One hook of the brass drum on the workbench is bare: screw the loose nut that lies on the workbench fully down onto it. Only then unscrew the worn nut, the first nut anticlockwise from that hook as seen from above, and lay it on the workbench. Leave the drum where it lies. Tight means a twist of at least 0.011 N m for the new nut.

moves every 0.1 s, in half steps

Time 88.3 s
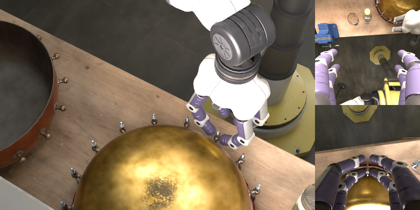C561 R536754379500600500579500438013t530480734i529520734m471521735r471480734e476643478 L608676372500600500419500558202t529617735i529383735m471383735r471617735e721627379

R496500504500472500500
R493502504500466500500m500501500e486510503
R493502504500468500500t500505500i500495500m500496500r500504500e489508503
R496500504500482500500t500505500i500495500
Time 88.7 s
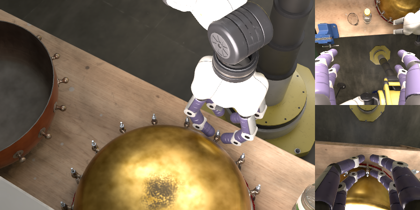C561 R535754380500600500591500458014t530481734i529520734m471520734r471480734e473645478 L608676372500600500419500559202t529617735i529383735m471383735r471617735e721627379

R499500501t500505500m500495500
Rt500505500i500495500m500495500r500504500
Rt500505500i500495500m500501500r500504500
Rt500505500i500495500m500501500r500499500
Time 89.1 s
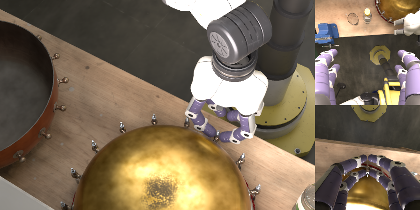C561 R534754381500600500592500460000t530488734i529513735m471516735r471483735e473645479 L608676372500600500419500558202t529617735i529383735m471383735r471617735e721627379

Rt500500499i500499499m500498499r500502499
Rt500505497i500491496m500487496r500511496
Rt500508496i500487494m500483494r500515494
R501500499501510499500t500510496i500485493m500482493r500517493
R506500497501522499500t500504499i500494498m500491497r500509497
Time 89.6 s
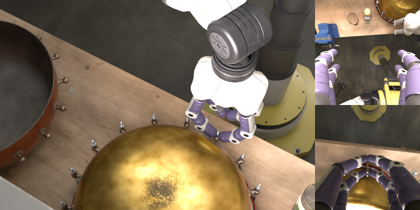C561 R535754380500600500591500458000t530490733i529510733m471515734r471484734e473646478 L608676373500600500419500558202t529617735i529383735m471383735r471617735e721627379

R506500497500528500500t500499500i500499500m500496499r500504499
R506500497499530501500i500500499e517484500
R506500497500530500500i500499499
R506500497500526500500
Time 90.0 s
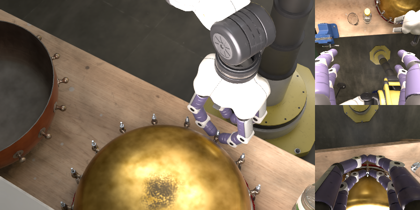C561 R536754380500600500579500439000t530488734i529512734m471516735r471483735e476643478 L608676373500600500419500558202t529617735i529383735m471383735r471617735e721627379

R503502497500514500500
R501502499500504500500t500505498i500493497m500489495r500510496
Rt500502499i500496498m500493496r500507497
Rt500495500i500504500m500500498r500501498
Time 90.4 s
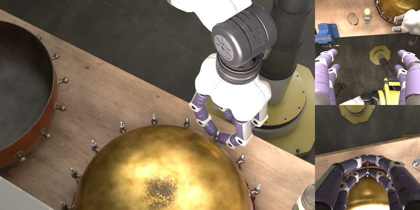C561 R536754379500600500575500434000t530489734i529511733m471516734r471484735e477643478 L608676372500600500419500559202t529617735i529383735m471383735r471617735e721627379

R500500500t500490501i500510501m500504500r500496500
Rm500505500r500495500
hold
hold
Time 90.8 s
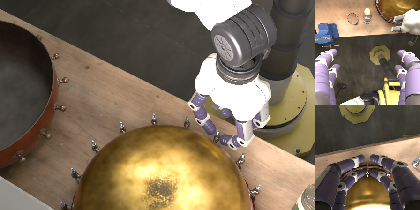C561 R536754379500600500575500434016t530479734i529521734m471521734r471479734e477643478 L608676372500600500419500558202t529617735i529383735m471383735r471617735e721627379

hold
hold
R506498511500492500500
R509498523500482500500r500501500e493492510
R512498528500478500500e490490513
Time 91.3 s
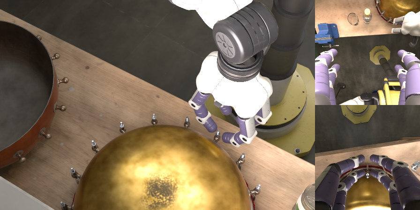C561 R537754382500600500579500439016t530479734i529521734m471521734r471479734e476642479 L608676372500600500419500558202t529617735i529383735m471383735r471617735e721627379

R509496528500480500500e487492513
R495496534500486500500e478492520
R476498541e466492529
R462500541501496499500m500499500e459494533
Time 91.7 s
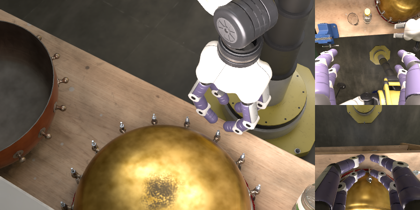C561 R536753389499600499585500447016t530479734i529521734m471521734r471479734e471640484 L608676372500600500419500558202t529617735i529383735m471383735r471617735e721627379

R454500536501494499500e457498533
R449500526504492499500e459504530
R451500516504492499500e466508523
R456502510503494500500
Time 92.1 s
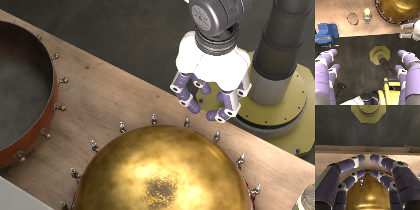C561 R526753395501600499588499453016t530479734i529521734m471521734r471479734e462640491 L608676373500600500419500558202t529617735i529383735m471383735r471617735e721627379

R462500507501496501500
R479500504
hold
R500500500501500501500
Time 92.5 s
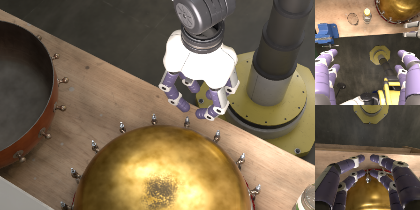C561 R521753396501600499589499454016t530479734i529521734m471521734r471479734e458641493 L608676373500600500419500559202t529617735i529383735m471383735r471617735e721627379

R500500500
hold
R501504496490508502500
R501506493480516500500
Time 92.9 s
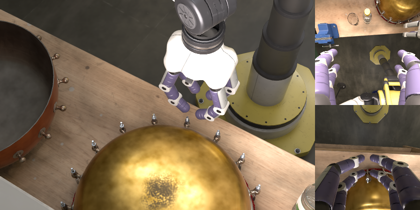C561 R521754396500600498588499452016t530479734i529521734m471521734r471479734e459640494 L608676372500600500419500558202t529617735i529383735m471383735r471617735e721627379

R503508494475520500500e493468535
R503506494473518502500e499464535
R504506490473518502500
R503506491476518502500
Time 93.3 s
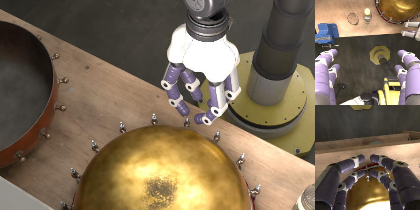C561 R521755393496598479580490441016t530479734i529521734m471521734r471479734e459633500 L608676372500600500419500558202t529617735i529383735m471383735r471617735e721627379

R500506492477518503500e521460521
R497504489479516502500
R493502487487508502500
R487500487t500505500i500496500m500496500r500505500
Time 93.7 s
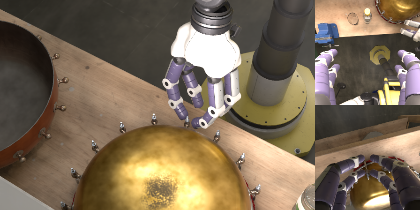C561 R520756390491594466574483435016t530479734i529521734m471521734r471479734e463627503 L608676373500600500419500558202t529617735i529383735m471383735r471617735e721627379

R490500490
Rt500505500i500496500m500496500r500505500
R500500500t500505500i500496500m500501500r500501500
Rt500505500i500496500m500501500r500500499
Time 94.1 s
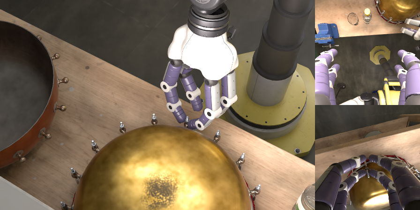C561 R519756389492594467574483435006t530485734i529516734m471518735r471483735e462628503 L608676373500600500419500559202t529617735i529383735m471383735r471617735e721627379

Rt500505500i500496500r500500499
Rt500504500i500496500
Ri500496500
Rt500501500i500499500m500498500r500501500
Rt500503498i500496498m500495498r500504498
Rr500504499
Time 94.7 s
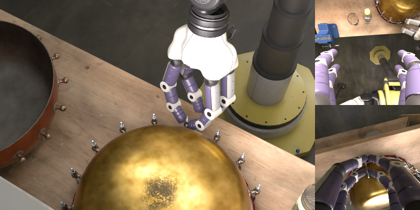C561 R519756389492594466574483435000t530490735i529513735m471518735r471482734e462628503 L608676372500600500419500558202t529617735i529383735m471383735r471617735e721627379

R497500503500488500500i500496498r500505498
R493500504499476499500t500503499m500496499r500504499e469514517
R490500504499470499500e462520522
R490498504500470500500
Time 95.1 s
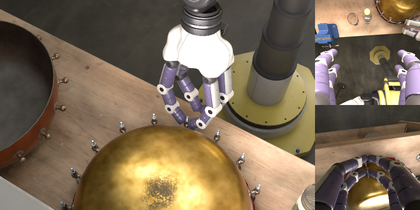C561 R518756389497594465583483447000t530490734i529512734m471518734r471483734e457631506 L608676373500600500419500559202t529617735i529383735m471383735r471617735e721627379

R492500503500472500500
R492500503500472500500
R492500503499470499500
R492500503499470499500
